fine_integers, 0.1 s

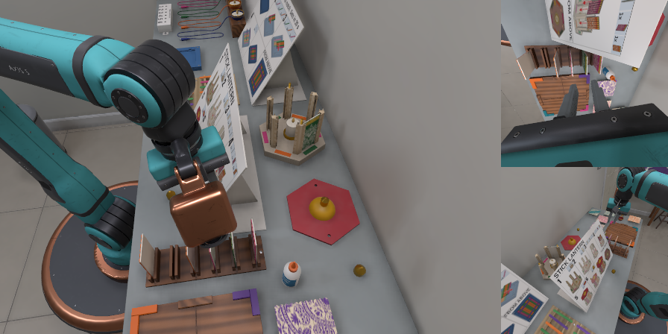R 460 -10 251, 21 -3 -98, 70 70 14, 25. Base. Camera 648 -237 700, -25 55 -79, 92 39 -2
45968,-990,25111,11399,27001,885,2506,0,0,0

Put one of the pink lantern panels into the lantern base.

45594,-2998,19016,14021,26742,-502,2506,1,-10,-1
